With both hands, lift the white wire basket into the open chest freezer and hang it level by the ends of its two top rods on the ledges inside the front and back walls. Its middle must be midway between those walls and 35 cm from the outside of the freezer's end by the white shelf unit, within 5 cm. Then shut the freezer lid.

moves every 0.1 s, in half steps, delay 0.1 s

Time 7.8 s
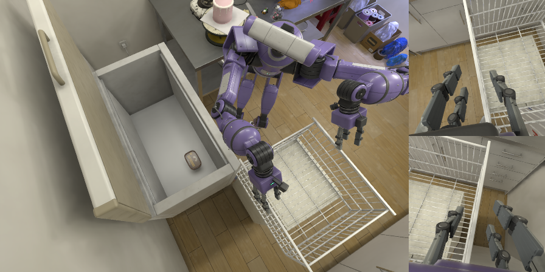C570 R560711257529580447412500452055e518710354 L647711316529581448412501452055e707682373

R518550466 L517550468
R516546470 L516546472
R513540475 L514540477
R511532480 L511532480
R510526482 L508526484
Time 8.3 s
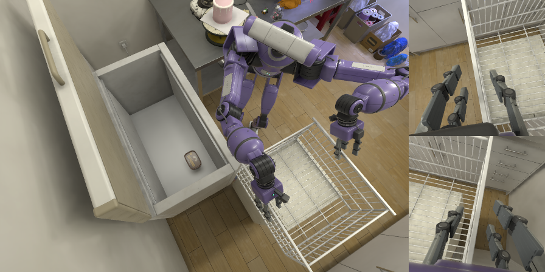C570 R564723249529580447412500452056e524713353 L651723308529581449412501452055e709684375

R508516488 L506516489
hold
L500500500
hold
R498500499500500500460 L500500500499500502460
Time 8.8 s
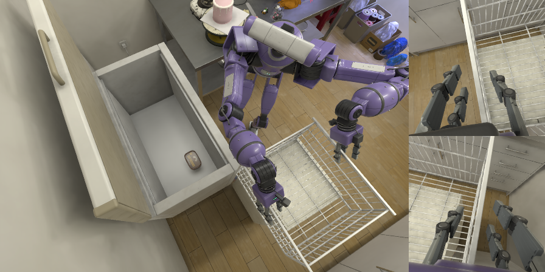C570 R565727247529580447412500452056e526713353 L653727306529581449412501452055e710685376

R498500499500500500460 L500500500500500500460
R500500500500500500460 L500500500500500500460
hold
L500500500500500500460
L500500500500500500460
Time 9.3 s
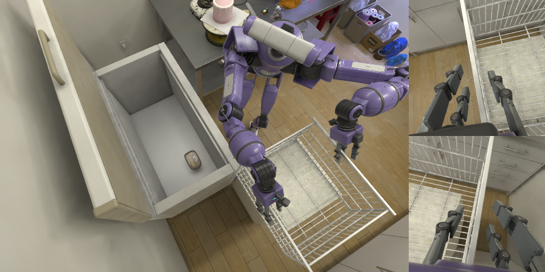C570 R565727247529580447412500452055e526713353 L653727306528581449412500452047e710685376

R500500500500500500460
R500500500500500500467
hold
hold
hold
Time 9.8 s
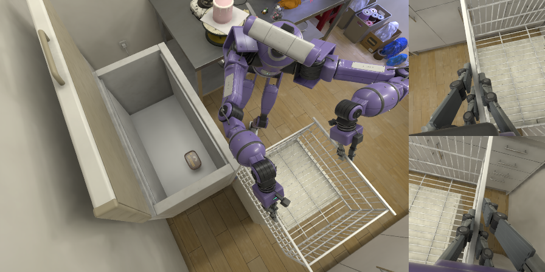C570 R565727247528580447412500453009e526713353 L653727306529581449413500451009e710685376

R500492500 L500492500
R500480500 L500482500
R499468502 L500470500
R499462504 L501462504
R499468504 L501466504
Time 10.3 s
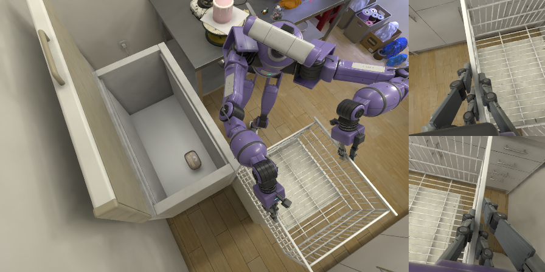C570 R565724246528580447411500454009e527710353 L653724305529581449413500451009e709684375

R499476502 L499476502
R498486499 L500488500
hold
hold
R473496510 L476496509
